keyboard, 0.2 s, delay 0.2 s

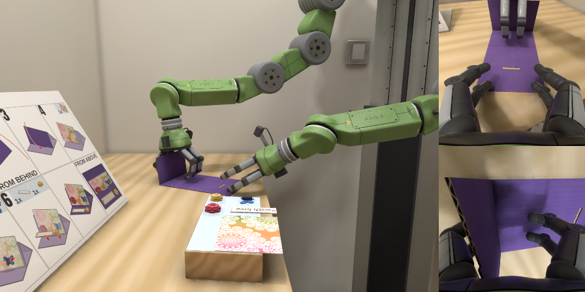R -115 271 932, 15 99 -8, 88 -16 -44, 48, tips 18 -32 131, 18 32 130, -18 32 130, -18 -33 130. L 42 245 855, -77 52 38, 44 0 90, 74, tips 18 45 147, 18 -45 147, -18 -45 146, -18 45 146. Base. Camera 274, 0 18 98, 100 1 0

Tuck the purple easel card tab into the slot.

R> d1 x1 ring 0 1 1
